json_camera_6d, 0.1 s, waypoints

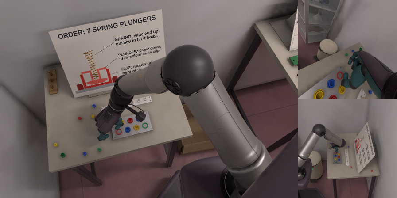R -142 131 914, 3 47 88, -75 60 -30, 18, tips 17 23 107, 17 70 108, 7 44 74, -10 40 65, -22 39 59. Base. Camera 898, -2 -47 -88
{"arm": {"position": [-0.142, 0.131, 0.914], "rotation": [0.666, 0.650, -0.365, -0.745, 0.598, -0.295], "gripper": 0.018, "thumb": [0.017, 0.023, 0.107], "index": [0.017, 0.070, 0.108], "middle": [0.007, 0.044, 0.074], "ring": [-0.010, 0.040, 0.065], "little": [-0.022, 0.039, 0.059]}, "base": [0.000, 0.000, 0.000]}

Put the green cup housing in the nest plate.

{"arm": {"position": [-0.189, 0.149, 0.904], "rotation": [0.644, 0.669, -0.371, -0.765, 0.577, -0.287], "gripper": 0.017, "thumb": [0.017, 0.024, 0.107], "index": [0.017, 0.070, 0.107], "middle": [0.007, 0.044, 0.074], "ring": [-0.010, 0.040, 0.066], "little": [-0.021, 0.039, 0.058]}, "base": [0.000, 0.000, 0.001]}
